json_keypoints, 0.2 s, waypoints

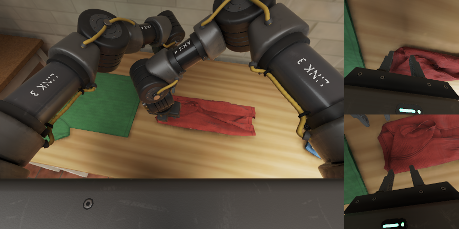R 442 15 73, 27 -12 -95, -19 -98 7, 42. L 585 20 58, -17 -4 -99, -19 -98 7, 43. Base. Head 0 60. Camera 117 0 646, 50 0 -87, 0 -100 0
{"right": {"points": [409.5, 29.2, 188.0, 448.2, 45.7, 71.3, 436.5, -15.4, 75.5]}, "left": {"points": [605.0, 24.4, 175.9, 579.1, -11.1, 59.9, 590.9, 50.3, 55.4]}, "base": [0.0, 0.0, 0.000], "head": [0.000, 1.052]}

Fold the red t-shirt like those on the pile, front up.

{"right": {"points": [412.2, 48.0, 173.6, 450.8, 63.3, 56.8, 439.1, 2.2, 61.6]}, "left": {"points": [599.2, 19.3, 167.8, 573.5, -14.5, 51.3, 585.5, 47.0, 47.7]}, "base": [0.0, 0.0, 0.001], "head": [-0.003, 1.051]}
